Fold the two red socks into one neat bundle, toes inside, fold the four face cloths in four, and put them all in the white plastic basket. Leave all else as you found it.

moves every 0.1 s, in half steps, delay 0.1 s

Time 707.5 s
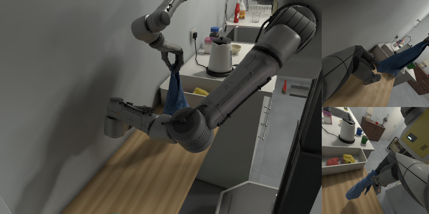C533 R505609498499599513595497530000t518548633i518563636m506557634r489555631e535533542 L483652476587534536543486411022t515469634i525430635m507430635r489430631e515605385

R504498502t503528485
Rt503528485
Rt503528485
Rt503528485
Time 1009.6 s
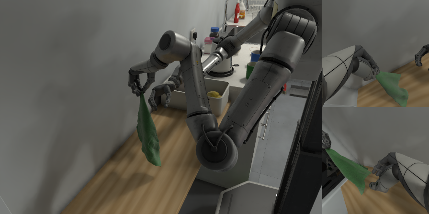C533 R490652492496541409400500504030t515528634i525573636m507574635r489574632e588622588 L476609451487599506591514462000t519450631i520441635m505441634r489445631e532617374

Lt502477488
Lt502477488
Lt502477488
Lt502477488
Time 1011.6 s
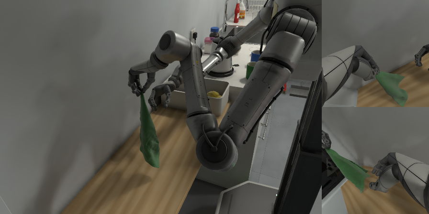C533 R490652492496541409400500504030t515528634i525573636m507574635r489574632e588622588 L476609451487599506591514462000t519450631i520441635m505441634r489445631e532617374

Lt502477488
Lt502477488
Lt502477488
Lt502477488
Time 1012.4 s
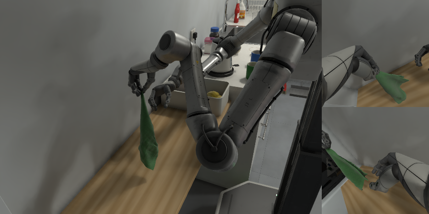C533 R490652492496541409400500504030t515528634i525573636m507574635r489574632e588622588 L476609451487599506591514462000t519450631i520441635m505441634r489445631e532617374

Lt502477488
Lt502477488
Lt502477488
Lt502477488
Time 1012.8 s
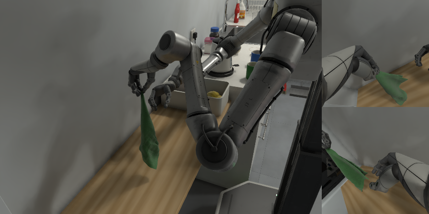C533 R490652492496541409400500504030t515528634i525573636m507574635r489574632e588622588 L476609451487599506591514462000t519450631i520441635m505441634r489445631e532617374

Lt502477488
Lt502477488
Lt502477488
Lt502477488
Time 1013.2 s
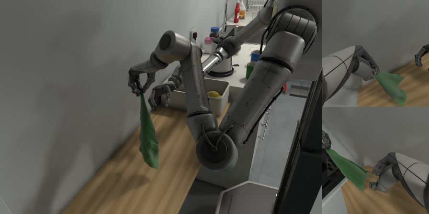C533 R490652492496541409400500504030t515528634i525573636m507574635r489574632e588622588 L476609451487599506591514462000t519450631i520441635m505441634r489445631e532617374

Lt502477488
Lt502477488
Lt502477488
Lt502477488
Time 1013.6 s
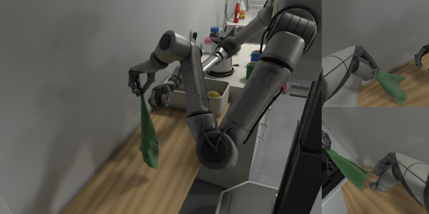C533 R490652492496541409400500504030t515528634i525573636m507574635r489574632e588622588 L476609451487599506591514462000t519450631i520441635m505441634r489445631e532617374

Lt502477488
Lt502477488
Lt502477488
Lt502477488
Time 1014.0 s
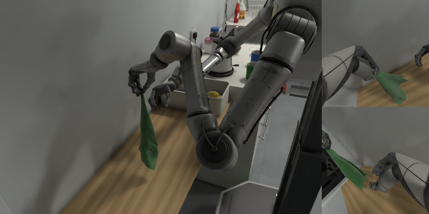C533 R490652492496541409400500504030t515528634i525573636m507574635r489574632e588622588 L476609451487599506591514462000t519450631i520441635m505441634r489445631e532617374

Lt502477488
Lt502477488
Lt502477488
Lt502477488
Lt502477488
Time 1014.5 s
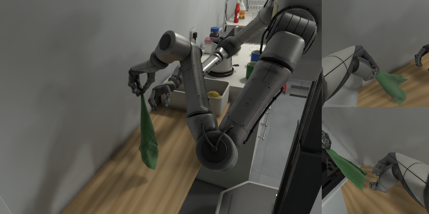C533 R490652492496541409400500504030t515528634i525573636m507574635r489574632e588622588 L476609451487599506591514462000t519450631i520441635m505441634r489445631e532617374

Lt502477488
Lt502477488
Lt502477488
Lt502477488
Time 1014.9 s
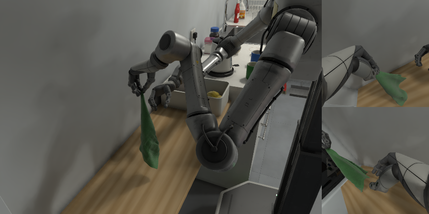C533 R490652492496541409400500504030t515528634i525573636m507574635r489574632e588622588 L476609451487599506591514462000t519450631i520441635m505441634r489445631e532617374

Lt502477488
Lt502477488
Lt502477488
Lt502477488
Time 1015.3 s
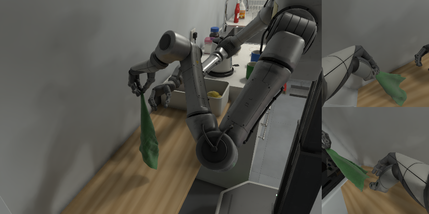C533 R490652492496541409400500504030t515528634i525573636m507574635r489574632e588622588 L476609451487599506591514462000t519450631i520441635m505441634r489445631e532617374

Lt502477488
Lt502477488
Lt502477488
Lt502477488
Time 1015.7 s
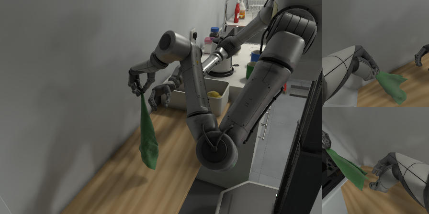C533 R490652492496541409400500504030t515528634i525573636m507574635r489574632e588622588 L476609451487599506591514462000t519450631i520441635m505441634r489445631e532617374

Lt502477488
Lt502477488
Lt502477488
Lt502477488
Lt502477488
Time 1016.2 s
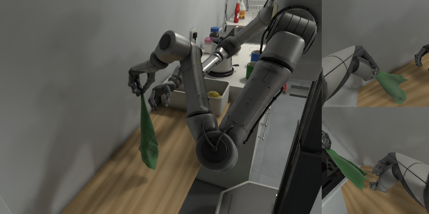C533 R490652492496541409400500504030t515528634i525573636m507574635r489574632e588622588 L476609451487599506591514462000t519450631i520441635m505441634r489445631e532617374

Lt502477488
Lt502477488
Lt502477488
Lt502477488
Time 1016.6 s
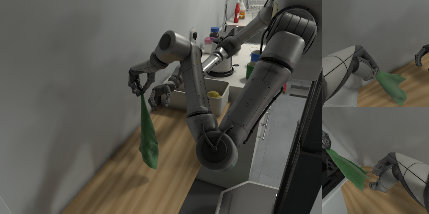C533 R490652492496541409400500504030t515528634i525573636m507574635r489574632e588622588 L476609451487599506591514462000t519450631i520441635m505441634r489445631e532617374

Lt502477488
Lt502477488
Lt502477488
Lt502477488
Lt502477488
Lt502477488
Lt502477488
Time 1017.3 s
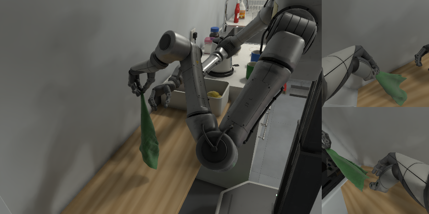C533 R490652492496541409400500504030t515528634i525573636m507574635r489574632e588622588 L476609451487599506591514462000t519450631i520441635m505441634r489445631e532617374

Lt502477488
Lt502477488
Lt502477488
Lt502477488
